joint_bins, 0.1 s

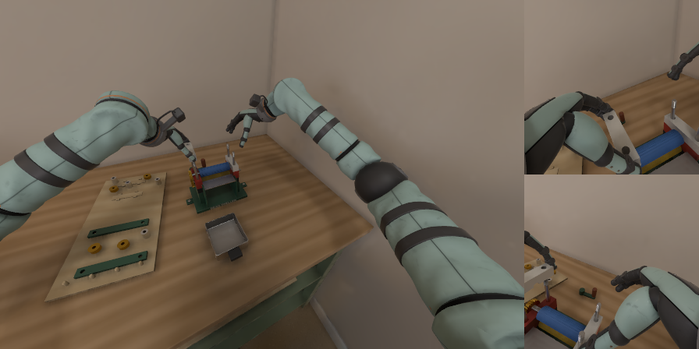R joints 85 40 -36 65 102 -79 54, 679 -76 216, -11 53 -84, 97 24 3, 81, tips 13 -11 103, 20 90 104, 6 89 106. L joints 83 43 -44 90 79 -90 109, 648 63 201, 14 -49 -86, -97 -25 -1, 71, tips 12 3 105, 20 -80 105, 6 -81 105. Torso joints 204. Base. Camera 176 -23 475, 75 -22 -63, -24 -97 4

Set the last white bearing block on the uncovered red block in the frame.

128 128 128 128 128 128 128 255 128 128 128 128 128 128 128 128 128 127 128 128 128 126 129 128 178 128 128 128 128 128 128 128 128 128 128 128 128 128
